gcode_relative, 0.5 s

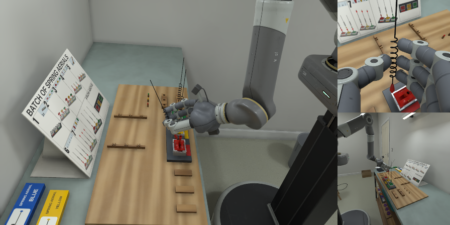R 603 24 180, 72 -47 -52, -55 -83 -1, 7, tips 0 -16 174, 30 14 177, 0 14 177, -30 14 178. Base. Camera 709 673 708, -12 -79 -60, -99 9 8

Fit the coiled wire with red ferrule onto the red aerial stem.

G91 G1 X-8.1 Y-9.9 Z-1.5 A-0.2 B-0.6 C0.0 S0.0
M100 (thumb) 0.0 -0.2 1.5
M100 (ring) 0.0 -1.0 -0.7
